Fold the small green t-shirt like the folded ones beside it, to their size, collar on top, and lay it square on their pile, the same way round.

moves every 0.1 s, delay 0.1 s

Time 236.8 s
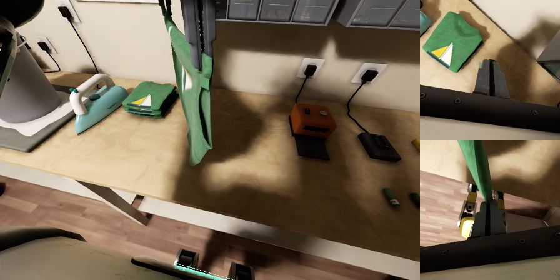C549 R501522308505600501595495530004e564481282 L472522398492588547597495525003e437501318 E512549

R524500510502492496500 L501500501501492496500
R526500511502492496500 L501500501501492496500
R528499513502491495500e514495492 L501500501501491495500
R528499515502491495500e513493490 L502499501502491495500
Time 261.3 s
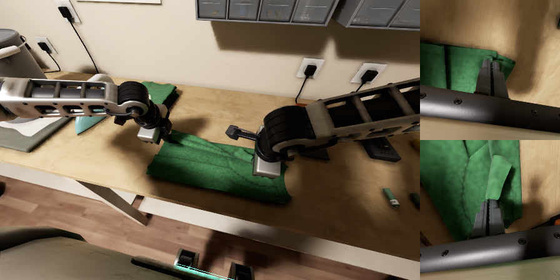C549 R537596313507594533521466592002e599518287 L464601344507594532521467592002e394534301 E512549

R499513497502500499500 L500505499502500500500
R500512498 L500505500502500499500
R500510499501500500500 L500504500
R500507500501500500500 L500503500501500500500
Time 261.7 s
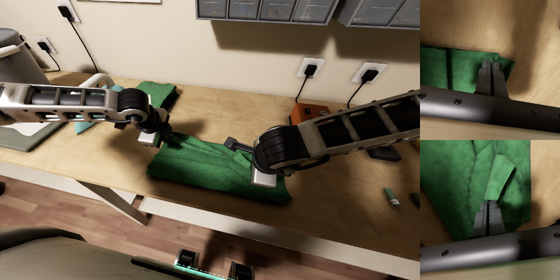C549 R537601311508593535520464591002e598521288 L464603343508593535521464591002e394534301 E512549

hold
hold
R500500500
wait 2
L500500499
L499499497
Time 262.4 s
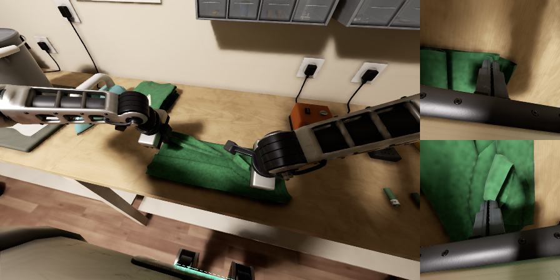C549 R537603311508593536520463591002e598522288 L464604343508593535521464591002e394535301 E512549

L498497495
L498496495
L498497494
L498498493
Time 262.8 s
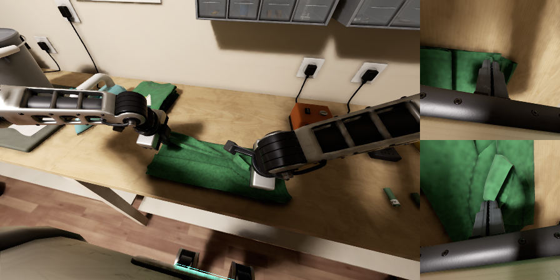C549 R537603311508593536520463591002e598522288 L464603341508593535521464591002e392534299 E512549

L498498492501500500500
L498499492
L498500493e497497497
L498501493
